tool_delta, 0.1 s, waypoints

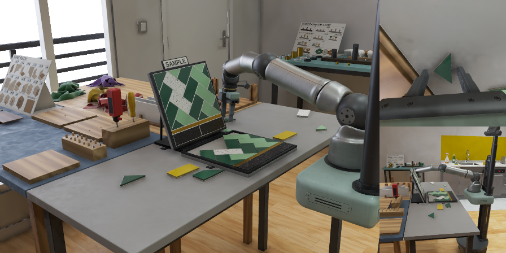R 152 560 1848, -10 99 -5, 43 0 -90, 57. Base. Camera 581, -1 31 95, 100 3 0

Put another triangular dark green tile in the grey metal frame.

R500500501500500500500 B500500500
